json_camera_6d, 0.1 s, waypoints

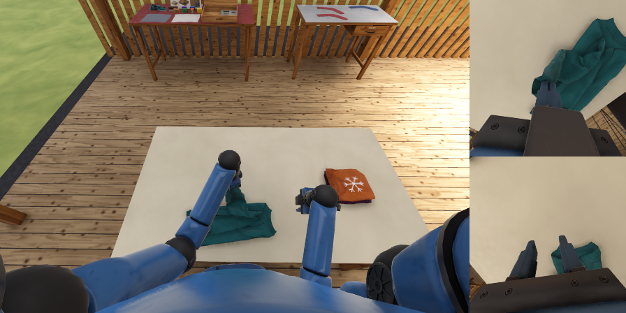R 279 204 798, -2 35 94, -8 93 -35, 40. L -17 132 824, 0 53 85, 44 76 -47, 2. Base. Head -3 54. Camera 911, 0 -58 -81
{"right": {"position": [0.279, 0.204, 0.798], "rotation": [0.996, 0.083, -0.006, -0.080, 0.934, -0.348], "gripper": 0.040}, "left": {"position": [-0.017, 0.132, 0.824], "rotation": [0.898, -0.376, 0.230, 0.441, 0.762, -0.474], "gripper": 0.002}, "base": [0.000, 0.000, 0.000], "head": [-0.051, 0.951]}

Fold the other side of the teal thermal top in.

{"right": {"position": [0.279, 0.204, 0.798], "rotation": [0.997, 0.081, -0.005, -0.078, 0.936, -0.344], "gripper": 0.040}, "left": {"position": [-0.026, 0.147, 0.786], "rotation": [0.812, -0.513, 0.279, 0.584, 0.696, -0.419], "gripper": 0.001}, "base": [0.001, 0.000, 0.000], "head": [-0.041, 0.952]}
